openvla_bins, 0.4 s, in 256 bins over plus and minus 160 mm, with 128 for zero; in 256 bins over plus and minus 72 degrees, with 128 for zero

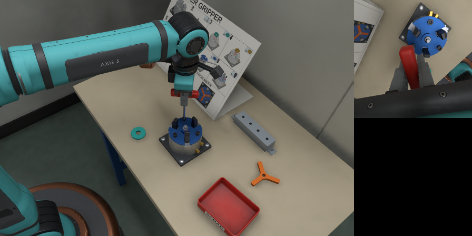R 22 -56 884, 0 61 79, -11 79 -61, 17. Camera 840, 0 -62 -79

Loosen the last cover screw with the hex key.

128 124 124 128 137 140 1
